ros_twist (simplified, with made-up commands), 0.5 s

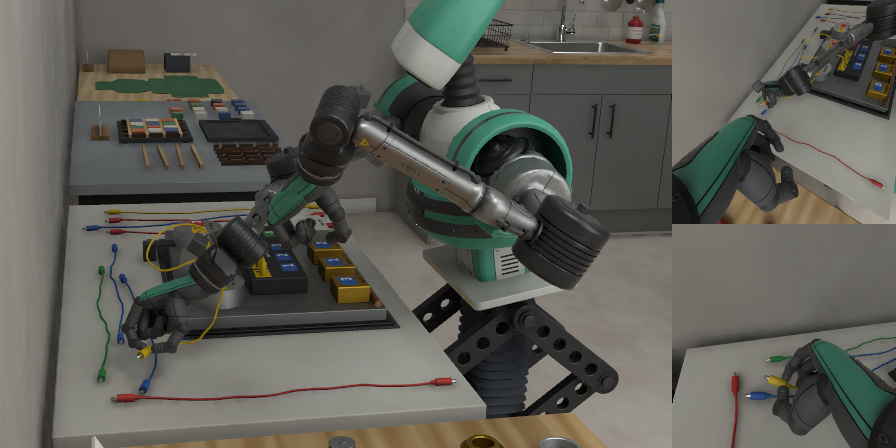R 616 195 40, 27 37 -89, 81 -59 0, 1, tips 17 34 106, 19 56 108, 6 45 63, -10 42 57, -22 42 52. L 397 369 259, -42 -13 -90, -73 64 25, 11, tips 17 -28 107, 18 -66 108, 6 -43 74, -10 -40 66, -21 -39 59. Base. Camera 705 1623 680, -24 -93 -29, -97 24 4

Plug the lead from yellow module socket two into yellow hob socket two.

right_twist: {linear: {x: -0.089, y: -0.142, z: 0.148}, angular: {x: -1.12, y: 0.38, z: 0.93}}
right_gripper: {position: 0.000}
right_thumb: {thumb_x: 0.001, thumb_y: 0.007, thumb_z: -0.002}
right_index: {index_x: 0.001, index_y: -0.006, index_z: -0.004}
right_middle: {middle_x: 0.000, middle_y: 0.000, middle_z: 0.000}
right_ring: {ring_x: -0.002, ring_y: 0.002, ring_z: -0.001}
right_little: {little_x: -0.001, little_y: 0.000, little_z: -0.003}
left_twist: {linear: {x: 0.000, y: 0.000, z: 0.000}, angular: {x: 0.00, y: 0.00, z: 0.00}}
left_gripper: {position: 0.012}
left_thumb: {thumb_x: 0.000, thumb_y: 0.000, thumb_z: 0.000}
left_index: {index_x: 0.000, index_y: 0.000, index_z: 0.000}
left_middle: {middle_x: 0.000, middle_y: 0.000, middle_z: 0.000}
left_ring: {ring_x: 0.000, ring_y: 0.000, ring_z: 0.000}
left_little: {little_x: 0.000, little_y: 0.000, little_z: 0.000}
cmd_vel: {linear: {x: 0.000, y: 0.000}, angular: {z: 0.000}}
